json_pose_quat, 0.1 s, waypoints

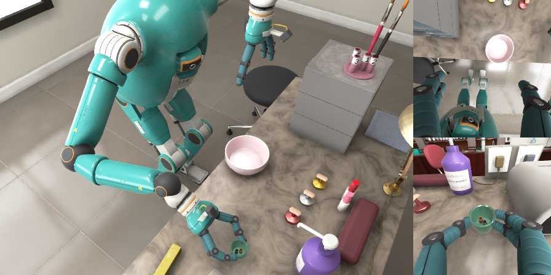R 621 -429 37, 90 3 -43, 3 -100 1, 36, tips 0 -26 145, 12 28 147, -12 26 146. L 434 -71 301, 0 0 -100, 0 -100 0, 126, tips 0 75 145, 12 -74 147, -12 -74 147. Camera 753 -718 804, -40 53 -75, 80 59 -1
{"right": {"position": [0.621, -0.429, 0.037], "rotation": [0.006, -0.845, -0.016, -0.534], "gripper": 0.036, "thumb": [0.000, -0.026, 0.145], "index": [0.012, 0.028, 0.147], "middle": [-0.012, 0.026, 0.146]}, "left": {"position": [0.434, -0.071, 0.301], "rotation": [0.000, 1.000, 0.000, 0.000], "gripper": 0.126, "thumb": [0.000, 0.075, 0.145], "index": [0.012, -0.074, 0.147], "middle": [-0.012, -0.074, 0.147]}}

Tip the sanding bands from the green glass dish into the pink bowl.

{"right": {"position": [0.616, -0.418, 0.068], "rotation": [0.015, -0.848, -0.063, -0.525], "gripper": 0.021, "thumb": [0.000, -0.013, 0.141], "index": [0.012, 0.016, 0.144], "middle": [-0.012, 0.017, 0.144]}}
